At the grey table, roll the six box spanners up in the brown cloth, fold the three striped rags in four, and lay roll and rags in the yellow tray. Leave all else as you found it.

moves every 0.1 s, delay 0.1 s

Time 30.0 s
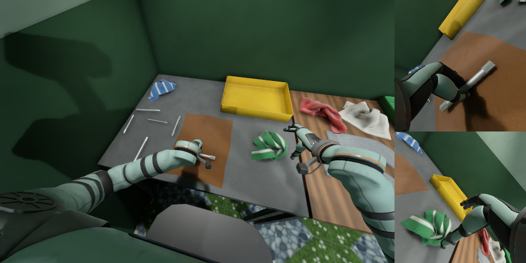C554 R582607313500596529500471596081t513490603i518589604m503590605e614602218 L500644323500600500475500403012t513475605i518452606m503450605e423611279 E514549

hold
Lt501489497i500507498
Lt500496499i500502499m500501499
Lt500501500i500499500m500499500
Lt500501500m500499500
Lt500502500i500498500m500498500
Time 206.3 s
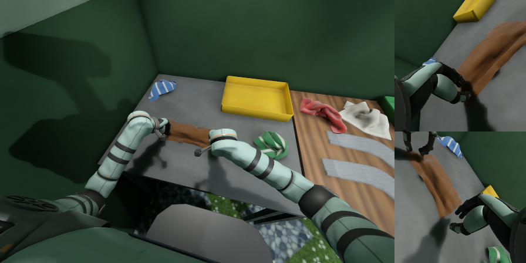C554 R513632327500600499499501600021t513522604i518556605m503556605e576602265 L463638347500600500468500405020t513478605i518445605m504444605e418615265 E514549

R481517519501506500500 L501509498i500499500
R485516514501505501500 L501508499t500501500
R491513509501503501500 L501506499
R497510504 L501505499
R500508501 L501504499
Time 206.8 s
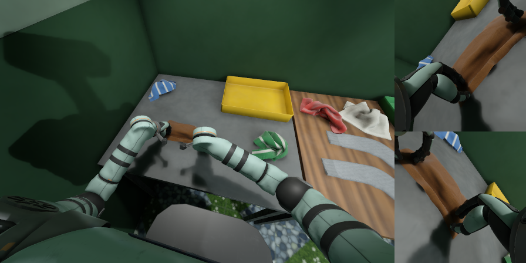C554 R505640335500600500507500600021t513522604i518556605m503556605e566601269 L463643347500600500468500405021t513477604i518444605m504444605e418615264 E514549

R501508500 L501503499
R501507499 L500502499
R501505499 L500502499
R500503499500501500500 L501501499
R500502499 L501501499
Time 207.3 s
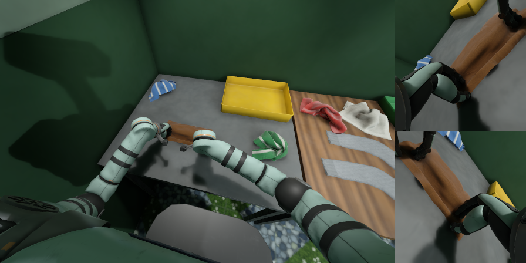C554 R505645335500600500508500600021t513522604i518556605m503556605e565601268 L463645347500600500468500405021t513478604i517444605m504444605e418615263 E514549

R501501499500500500500 L500501499
R501501499
hold
Rm501500501
Rt500503500i500497500m501498500 Lt500497500i500501500m500502500
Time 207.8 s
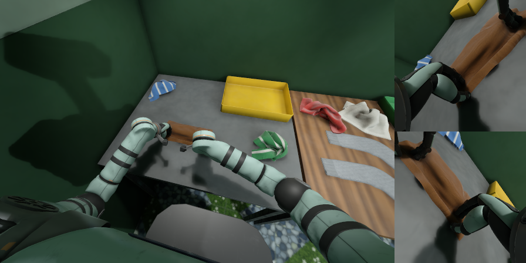C554 R503646337500600501507499600021t513522604i518556605m503556605e563603271 L460646349500600501468500405021t513478604i517444605m504444605e415616265 E514549

R501501500t500505500i500495500m500496500 Lt500495500i500504500m500504500
Ri500495500m500496500 L501501500
R501501501t500504500i500495500m500496500 L501501501t500494500m500504501
R502501501t500504500i500495500m500496500 L501501502t500493499i500504500m500504500
R502501501t500504500i500495500m500496501 Li500504500m500505500
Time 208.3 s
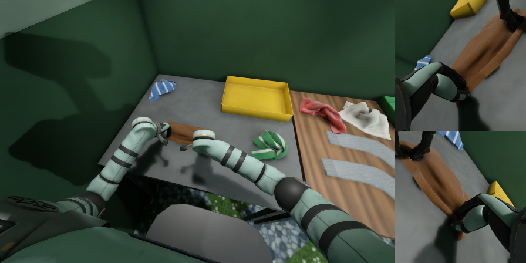C554 R503646338500600501507499600010t513528604i518550606m504551605e563602271 L460646349500600500468500405014t513475605i517448605m504449605e416616266 E514549

Rt500504500i500494500m500496501 L501501501t500493499i500504500m500505500
R501501501t500504500i500494500m500496500 L501501502i500504500m500505500
Rt500504500i500494499m500495500 Lt500495500i500504500m500505500
Rt500505500i500493498m500495500 L501501500t500495500i500504500m500505500
R501501499t500505500 Lt500495500i500504500m500505500
